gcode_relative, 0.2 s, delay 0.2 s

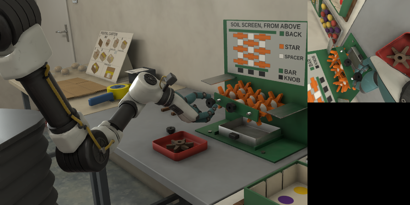R 546 -444 133, 81 -59 0, -30 -41 -86, 22, tips 15 27 124, 24 62 126, 6 66 125, -10 43 56, -22 42 51. Base. Camera -504 -651 480, 89 34 -30, 33 -94 -8

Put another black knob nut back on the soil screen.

G91 G1 X3.1 Y-3.9 Z1.1 A0.0 B0.0 C0.0 S6.9
